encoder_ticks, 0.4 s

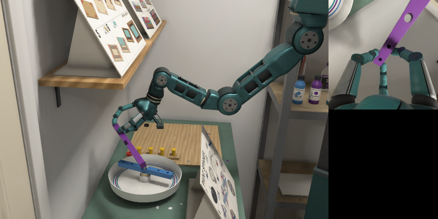R joints -40 39 78 0 -97 -32, 544 450 298, 38 76 -53, 4 56 83, 36, tips 0 -21 156, 25 14 153, -25 15 153. Torso joints 839. Base. Camera -344 1258 869, 59 -71 -39, -76 -65 1
1596,2495,2932,2047,947,1684,36,0,-21,156,25,14,153,-25,15,153,839,0,0,2048

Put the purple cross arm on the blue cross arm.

1549,2503,2893,1981,1008,1401,21,0,3,146,18,10,150,-16,9,150,839,0,0,2048
